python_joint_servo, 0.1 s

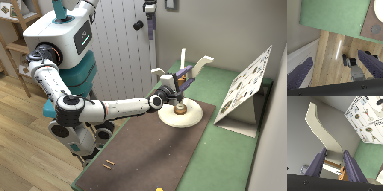R joints 82 51 -102 87 -144 -26 -59, 641 -101 1077, 56 83 -1, 21 -16 -97, 48. L joints -30 135 35 102 127 -79 34, 432 297 1098, 0 0 -100, 0 -100 0, 128. Torso joints 384. Base. Camera 598 -972 1652, -15 77 -62, 99 14 -8
right.servo_j([1.431, 0.891, -1.773, 1.513, -2.512, -0.448, -1.024])
right.gripper.move(0.048)
left.servo_j([-0.516, 2.364, 0.615, 1.788, 2.219, -1.387, 0.598])
left.gripper.move(0.128)
torso.move(0.384)
base.move(0.000, 0.000, 0.000)

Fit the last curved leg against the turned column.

right.servo_j([1.412, 0.893, -1.755, 1.529, -2.504, -0.441, -1.051])
right.gripper.move(0.038)
